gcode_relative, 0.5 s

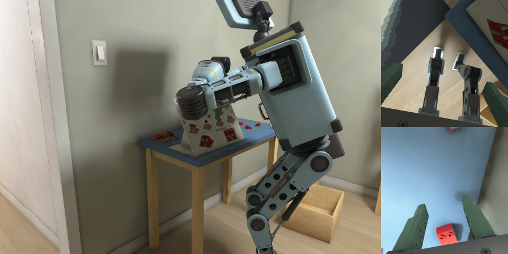R 378 -562 65, 10 -2 -99, 97 -22 10, 47. L 280 107 228, 0 0 -100, 0 -100 0, 110. Base. Camera 193 1333 492, 16 -95 -26, -99 -17 1

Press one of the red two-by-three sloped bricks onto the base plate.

T1 G91 G1 X-30.0 Y-76.4 Z-16.8 A-0.7 B-2.4 C4.0 S47.1
